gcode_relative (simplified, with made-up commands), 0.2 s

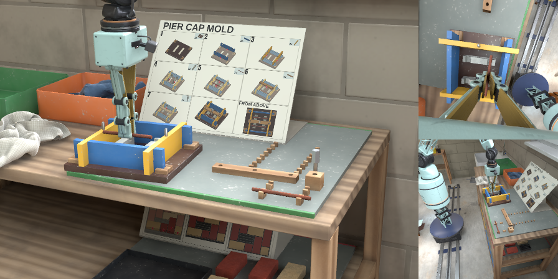R 355 -598 110, 0 0 -100, -85 52 0, 8. Base. Camera -1164 -519 603, 93 -17 -33, -19 -98 -2

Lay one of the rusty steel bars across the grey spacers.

G91 G1 X-0.1 Y0.1 Z-13.7 A0.0 B0.0 C0.0 S0.3
